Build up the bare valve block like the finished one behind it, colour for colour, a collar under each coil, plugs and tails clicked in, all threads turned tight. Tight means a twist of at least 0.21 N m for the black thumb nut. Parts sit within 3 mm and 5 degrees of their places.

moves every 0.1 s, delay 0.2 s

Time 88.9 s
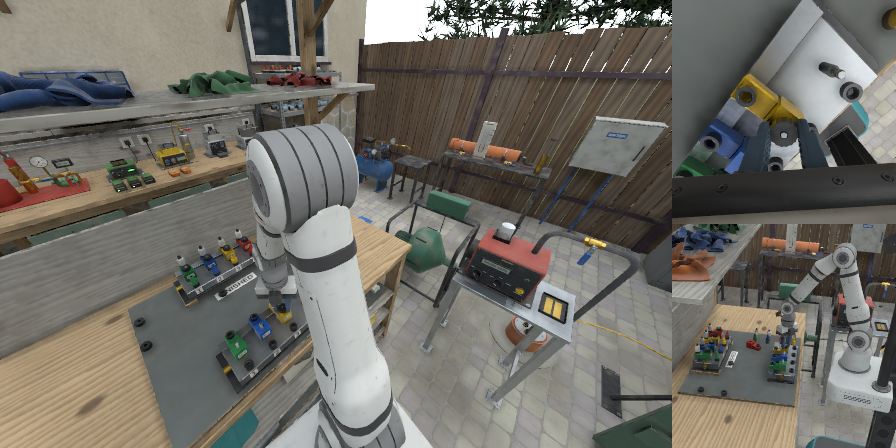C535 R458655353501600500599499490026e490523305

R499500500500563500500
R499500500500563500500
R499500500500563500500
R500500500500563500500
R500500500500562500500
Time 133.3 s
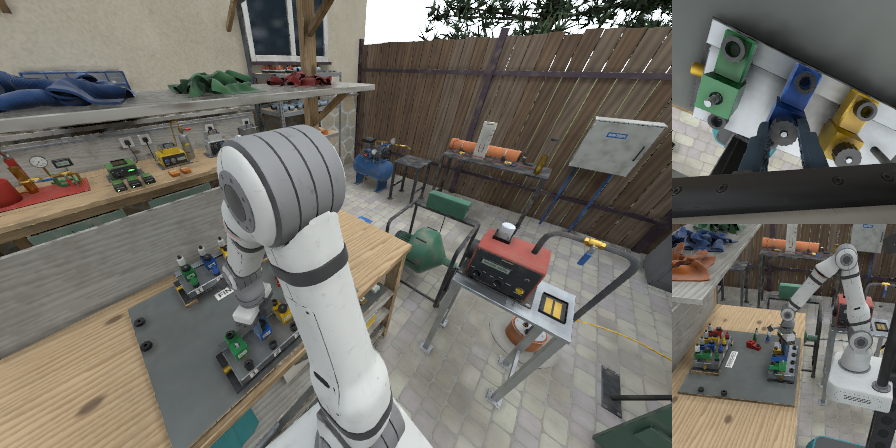C535 R446655340500600500525500597026e486523300

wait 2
R500500499500519499500
R500500499500538500500
R500500499500547500500
R500500500500548500500
R500500500499548500500
R500500500499548500500
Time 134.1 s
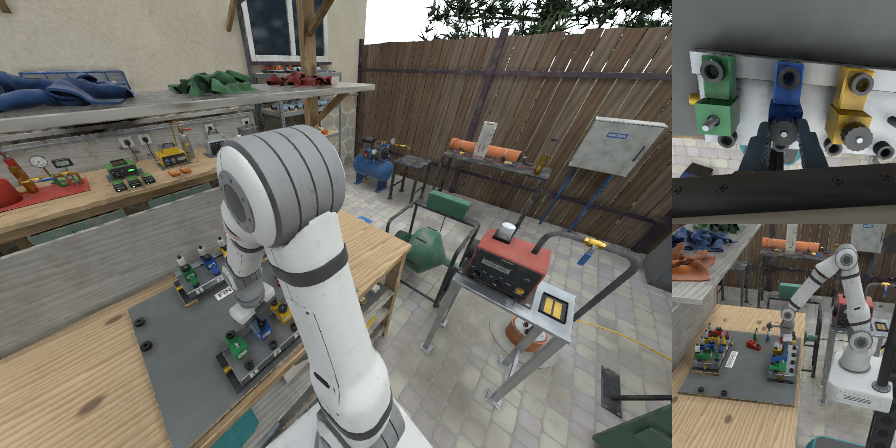C535 R446655340500600500569500572026e486523300

R500500500500548500500
R500500500500546500500
R501500500500539500500
R501500500500532500500
R501500500500528500500
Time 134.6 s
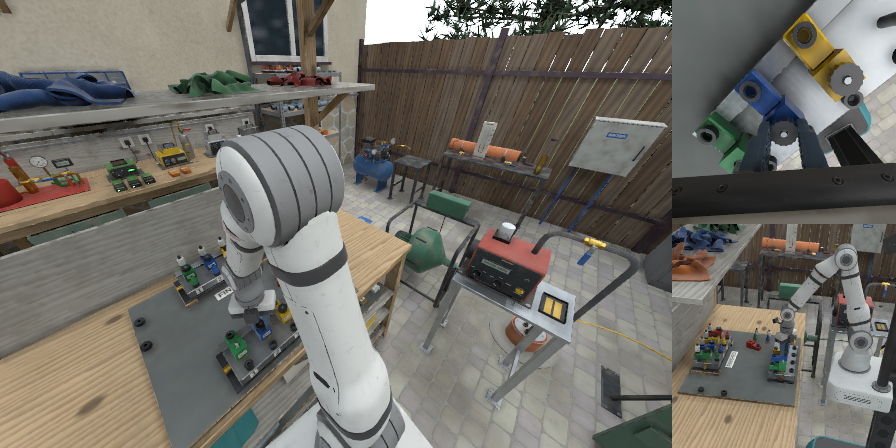C535 R446655340500600500600500497026e486523300

R501500500500527500500
R501500500500526500500
R501500500500526500500
R501500500500526500500
R501500500500527500500
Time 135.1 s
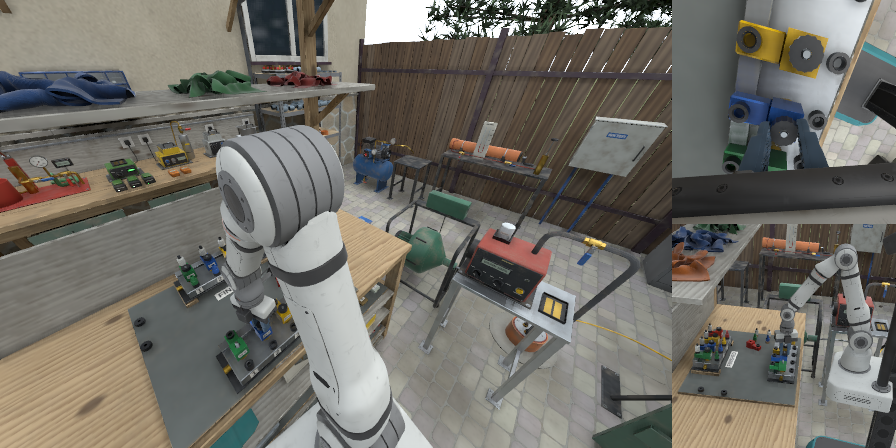C535 R446655340500600500586499449026e486523300

R501500500500527500500
R501500500500526500500
R501500500500526500500
R501500500500527500500
R501500500500527500500
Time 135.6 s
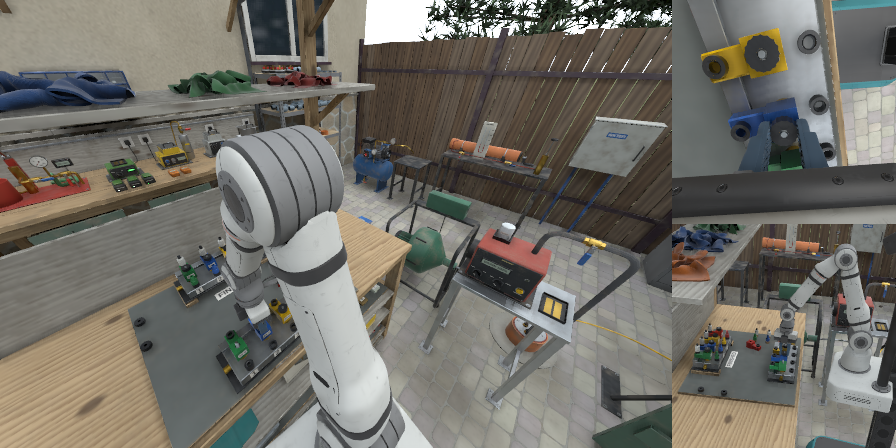C535 R446655340500600499557499418026e486523300

R501500499500527500500
R502500499500526500500
R502500499500525500500
R502500499500520500500
R502500499500514500500
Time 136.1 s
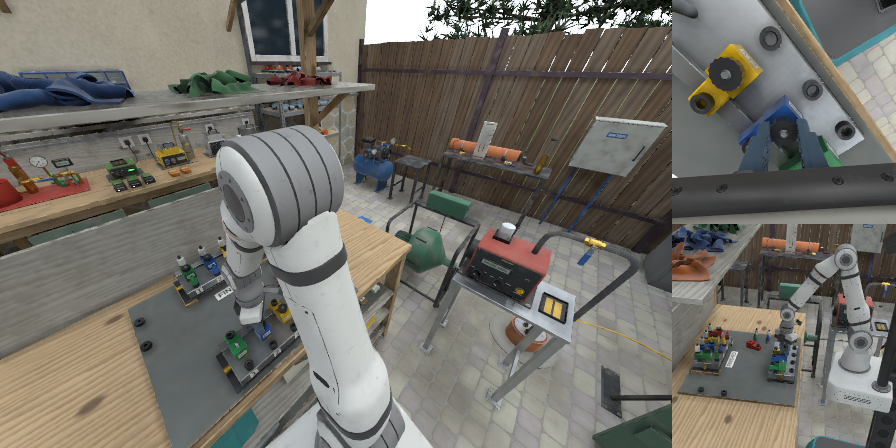C535 R446655340500600500509500400026e486523300

R500500500500495500500
hold
hold
hold
hold
